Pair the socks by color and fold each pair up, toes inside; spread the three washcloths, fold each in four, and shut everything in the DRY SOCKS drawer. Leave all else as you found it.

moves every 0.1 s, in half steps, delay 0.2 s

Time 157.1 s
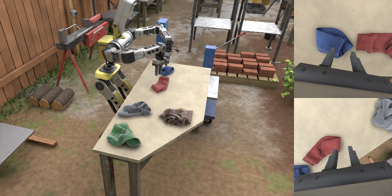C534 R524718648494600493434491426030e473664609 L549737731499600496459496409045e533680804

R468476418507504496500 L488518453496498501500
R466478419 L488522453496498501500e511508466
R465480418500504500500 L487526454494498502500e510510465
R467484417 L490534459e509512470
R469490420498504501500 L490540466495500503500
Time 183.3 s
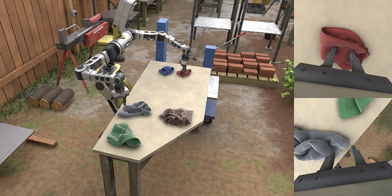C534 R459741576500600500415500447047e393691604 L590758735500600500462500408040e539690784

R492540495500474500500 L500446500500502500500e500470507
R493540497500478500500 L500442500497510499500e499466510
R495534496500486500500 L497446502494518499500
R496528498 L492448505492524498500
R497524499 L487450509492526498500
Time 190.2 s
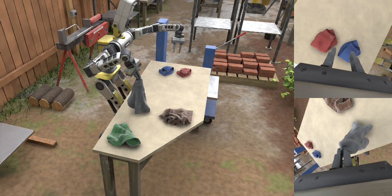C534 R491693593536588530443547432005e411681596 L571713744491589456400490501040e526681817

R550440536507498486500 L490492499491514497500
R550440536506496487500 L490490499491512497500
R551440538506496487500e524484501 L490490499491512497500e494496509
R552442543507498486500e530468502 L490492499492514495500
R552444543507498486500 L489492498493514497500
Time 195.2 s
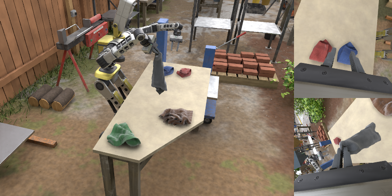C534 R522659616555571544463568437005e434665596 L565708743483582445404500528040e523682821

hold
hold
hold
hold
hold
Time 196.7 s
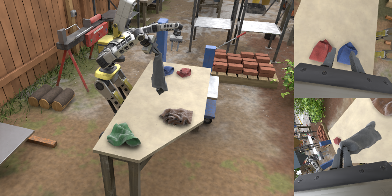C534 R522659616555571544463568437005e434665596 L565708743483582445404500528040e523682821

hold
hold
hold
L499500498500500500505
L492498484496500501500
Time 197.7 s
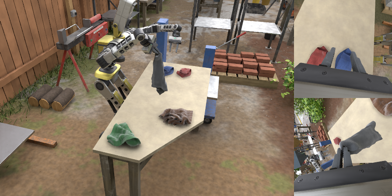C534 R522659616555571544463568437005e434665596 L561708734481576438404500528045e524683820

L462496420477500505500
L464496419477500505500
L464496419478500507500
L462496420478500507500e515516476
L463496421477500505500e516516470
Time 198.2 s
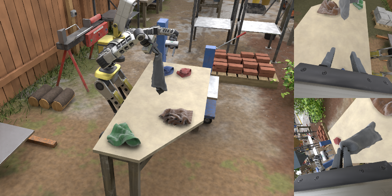C534 R522659616555571544463568437005e434665596 L551707712477561424404500529045e527687815

L463494421478500507500e517518467
L463496421482500505500
L463498421483500504500
L463498421486500504500
L461500423486500504500
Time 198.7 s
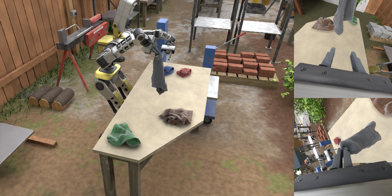C534 R522659616555571544463568437005e434665596 L540706690474545414404500529045e532692806

L463498421488500503500e517510446
L462500424488500503500e516504444
L464500423486498504500e514506441
L462500424486498504500
R500498500 L462500424486500504500
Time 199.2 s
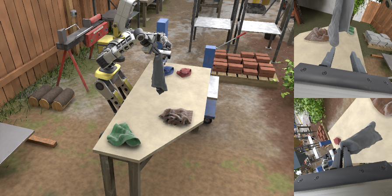C534 R522659616555571544463568437005e434664596 L530706669473533410404500529045e537695792

L463500426488500503500
L471502440489500502500
L479500457492500503500
L489500479
hold
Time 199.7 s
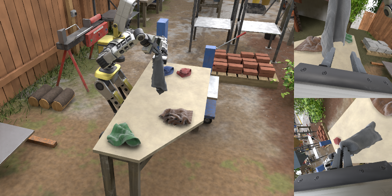C534 R522659616555571544463568437005e434665596 L521706651472522407404500529045e538699775

hold
hold
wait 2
L499502491e502490492
L498504482e501492483
L493506471
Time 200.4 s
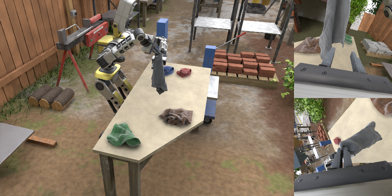C534 R522659616555571544463568437005e434665596 L520706649472521406404500529045e538700772

L491510465
L489510462
L492508462
L490508463
L489506462
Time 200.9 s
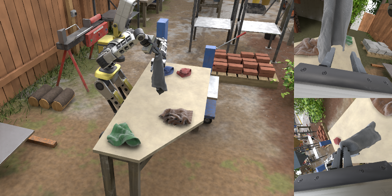C534 R522659616555571544463568437005e434664596 L518708640472521406404500529045e538699765

L489506462
L490506463
L490504471
L493502478
L498502489
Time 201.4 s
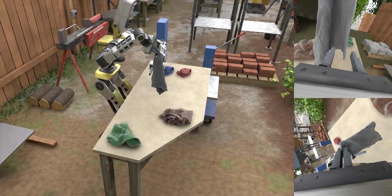C534 R522659616555571544463568437005e434664596 L516709630472521406404500529045e535701755

hold
L500500500
hold
L500500500500500500494
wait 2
L500500500500500500494
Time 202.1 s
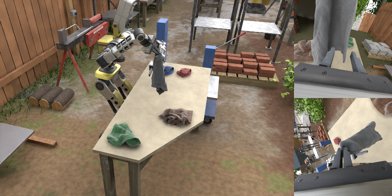C534 R522659616555571544463568437005e434664596 L515710628472521406404500529044e535701752

hold
L500500500500500500494
hold
L500500500500500500494
hold
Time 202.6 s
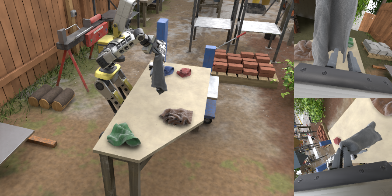C534 R522659616555571544463568437005e434664596 L515710628472521406404500529027e535701752

L500500500500500500494
hold
L500500500500500500495
hold
L500500500500500500497
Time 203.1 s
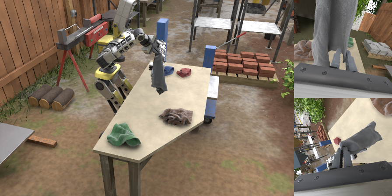C534 R522659616555571544463568437005e434664596 L515710628472521406404500529015e535701752

hold
L500500500500500500497
hold
hold
hold
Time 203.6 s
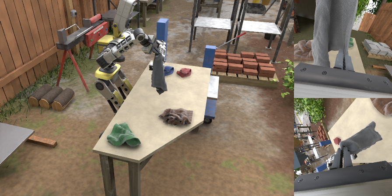C534 R522659616555571544463568437005e434664596 L515710628472521406404500529003e535701752

hold
R499502506502504503500 L502500513503498498504e510472512
R498506511504510507500 L504500528508498495500e517450522
R497510521505516508500 L506498546513498491500e521428539
R495512525508520512500 L507498558518498491500e518418546
R493512526509520513500 L509496561518496491500e512414547
R494512528507520514500 L509494561520496490500e504414543
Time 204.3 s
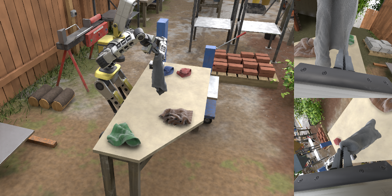C534 R522661619555572542456568441005e434665595 L516710634474527407404502528003e538691756

R496514527507520514500 L510494563520496490500e499424546
R496512527507520514500 L512490562520498490500e495436544
R495514525507522514500 L512488562520498490500e494450545
R495514525509522513500 L512486562518498491500e491454549
R495512525509520513500 L513482563518496491500e489458548
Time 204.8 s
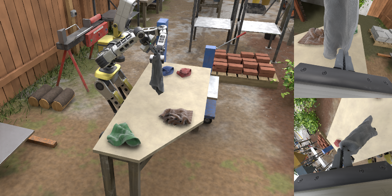C534 R520664626553576537438565456005e433664596 L518708650480545413403506525003e539670769

R495512525506520513500 L513480563520496490500e487464549
R495514525506520513500 L513476561520496490500e486470545
R496514527509520513500 L512474559518498491500e484468541
R494514528509520513500 L513474556518498491500
R494514528507520514500 L513472556520496490500
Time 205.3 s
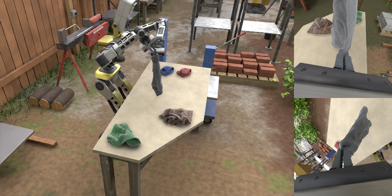C534 R519668632550580532423558474005e433663596 L522703667488560421403511523003e536660782

R495512525507520514500 L512468554520496490500
R495512525507522514500 L512466552520496490500
R496514527507522514500 L513466549520498490500
R494514528509520513500 L512466547520498490500
R494514528509520513500 L511468543518496491500e477468515
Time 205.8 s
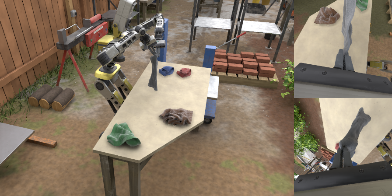C534 R517671640545585528413549493005e436660597 L525695682496574433404515522003e530652791

R494514528507522514500 L509468539517496489500
R496512527507522514500 L508470538518496488500
R495512525509520513500e507484507 L507472536520496490500
R495514525509520513500 L506474534520496490500
R495514525506520513500 L504474531518496491500
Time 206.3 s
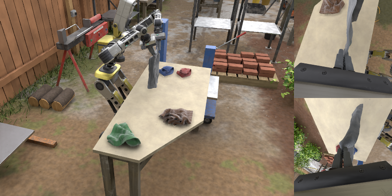C534 R516675647539588526408537514005e439657598 L528686694506584446405521522003e525644796

R495512522505518511500 L504478524516498492500
R497508517505512508500 L503484515512498492500
R498504508503506505500 L500492507
L499498503502500499500
hold
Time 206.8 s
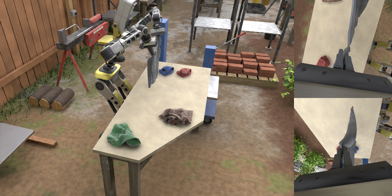C534 R515678653534591525408526531005e441654600 L529680701514590460406525523003e521639795

hold
hold
hold
hold
hold
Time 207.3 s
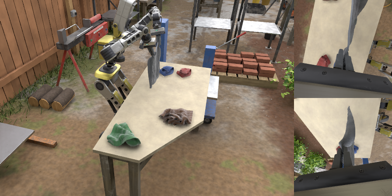C534 R515678653534591525408525532005e441654600 L529680702515591460406525523003e521639795

hold
hold
hold
hold
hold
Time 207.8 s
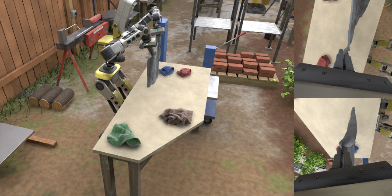C534 R515678653534591525408525531005e441654600 L529680702514591460406525523003e521639795

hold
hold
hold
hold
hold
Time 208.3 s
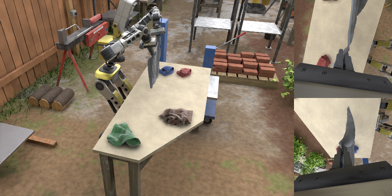C534 R515678653534591525408525531005e441654600 L529680702514591460406525523003e521639795

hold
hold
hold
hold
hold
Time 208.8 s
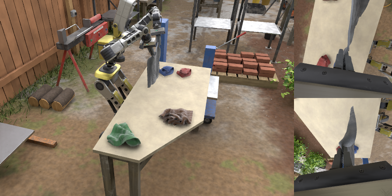C534 R515678653534591525408525531005e441654600 L529680702514591460406525523003e521639795

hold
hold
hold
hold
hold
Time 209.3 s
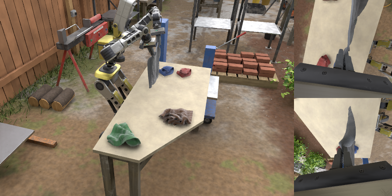C534 R515678653534591525408525531005e441654600 L529680702515591460406525523003e521639795

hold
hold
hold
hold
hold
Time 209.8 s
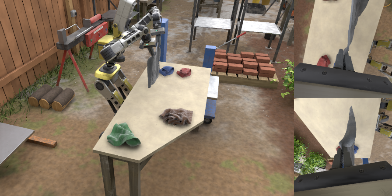C534 R515678653534591525408525531005e441654600 L529680702515591460406525523003e521639795

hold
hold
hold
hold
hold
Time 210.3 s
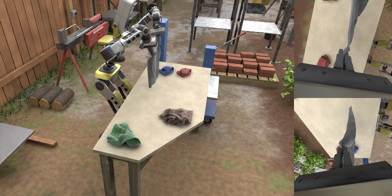C534 R515678653534591525408525531005e441654600 L529680702514591460406525523003e521639795

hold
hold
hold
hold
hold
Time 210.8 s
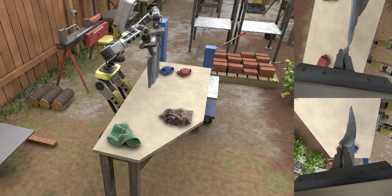C534 R515678653534591525408525531005e441654600 L529680702515591460406525523003e521639795

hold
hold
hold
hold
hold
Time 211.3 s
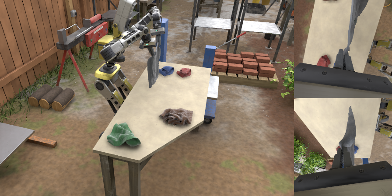C534 R515678653534591525408525531005e441654600 L529680702514591460406525523003e521639795

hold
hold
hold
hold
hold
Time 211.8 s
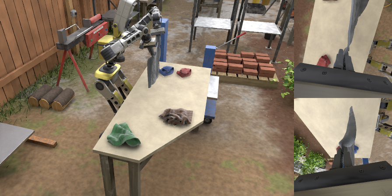C534 R515678653534591525408525531005e441654600 L529680702515591460406525523003e521639795

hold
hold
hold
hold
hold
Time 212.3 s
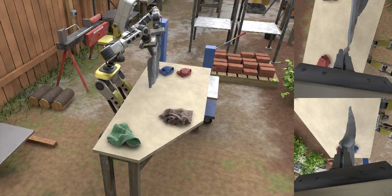C534 R515678653534591525408525531005e441654600 L529680702515591460406525523003e521639795

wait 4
R489502502 L491502504
R478504507501500502500 L478506507501500502500
R464508511502500503500 L466508510501500504500e491494508
R457514511501500504500 L458512513501500504500
R453518512501500504500 L454516513501502504500
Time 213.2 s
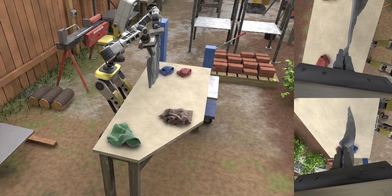C534 R513679654533591526408525532005e440655599 L527680702514591461406525523003e520639796

R454518513502500506500 L454518513501502504500
R454520513502498506500 L454520513503500505500
R454524513502498506500 L454522513503500505500
R454528513502500506500 L454526513501502504500e493496507
R460530512502500506500 L460530512501502504500e493496507
